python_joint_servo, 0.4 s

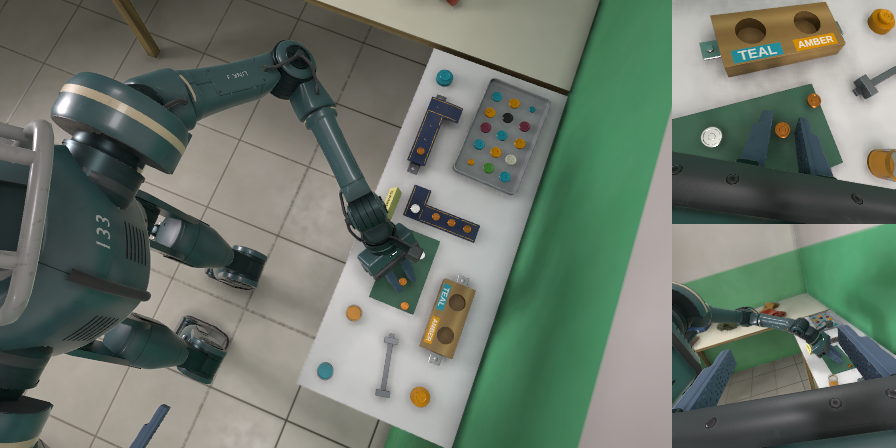R joints 20 24 14 133 -72 85 -22, 337 -130 1173, 13 99 -8, 99 -13 -3, 110. L joints 39 52 -60 100 -133 43 19, 537 215 825, 57 -32 -76, -48 -88 0, 26. Torso joints 408. Base. Camera 448 52 1847, -8 21 -97, 92 38 0
right.servo_j([0.357, 0.415, 0.252, 2.317, -1.250, 1.481, -0.391])
right.gripper.move(0.110)
left.servo_j([0.677, 0.915, -1.040, 1.747, -2.316, 0.753, 0.328])
left.gripper.move(0.026)
torso.move(0.408)
base.move(0.000, 0.000, 0.000)

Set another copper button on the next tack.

left.servo_j([0.677, 0.914, -1.040, 1.747, -2.316, 0.752, 0.327])
left.gripper.move(0.000)
